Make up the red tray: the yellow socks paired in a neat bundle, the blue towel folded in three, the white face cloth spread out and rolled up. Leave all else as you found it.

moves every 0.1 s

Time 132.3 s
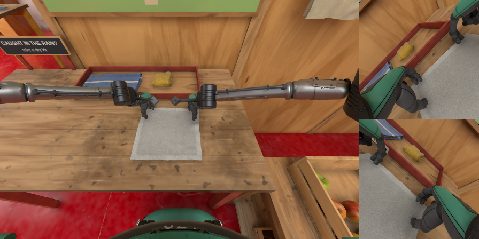C551 R515620354500600500490500600043t515517624i524575625m507575625r490540566l479539559e587536294 L464618358500600501475501403044t514483624i524424625m506424625r490460566l479461560e397533287 E500546

Ri500495500 Li500505500m500505500
Ri500495500m500495500 Li500505500m500505500
Rt500504500i500495500m500495500 Lt500496500i500506500m500504500
Rt500504500i500495500 Lt500496500m500504500
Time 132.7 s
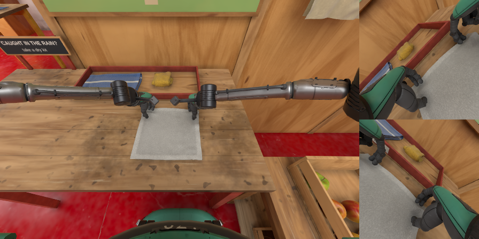C551 R515620354500600500490500600033t515521624i524569625m507569625r490540566l479539559e587536294 L465618358500600501475501403035t515479624i524430626m506429625r490460566l479461560e397533287 E500546

Rt500504500i500495500m500496500 Lt500496500i500506500m500504501
Rt500505500i500494500m500496500 Lt500495500i500506500m500504501
Rt500505500i500494500m500496500 Lt500495500i500506500m500504500
Rt500505500i500494500m500496500 Lt500495500i500507500m500505500
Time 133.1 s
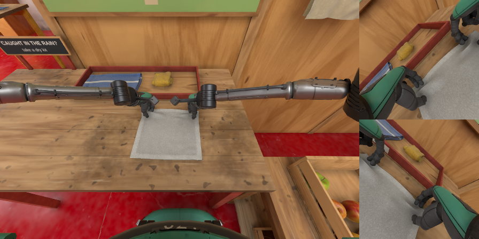C551 R515620354500600500490500600024t515525625i524563626m507564625r490540566l479539559e587536294 L465618358501600501475501403026t514476625i524435626m506434625r490460566l479461560e397533287 E500546

Rt500505500i500494500m500496501 Lt501494500i499507500m500505500
Rt500506500i499494500m500496501 Li499507499m500505500
Rt501506500i499493500m500495500 Lt500494500i500508499m500505500
Rt501506500i499493500m500494500 Lt500494499i500507499m500505500
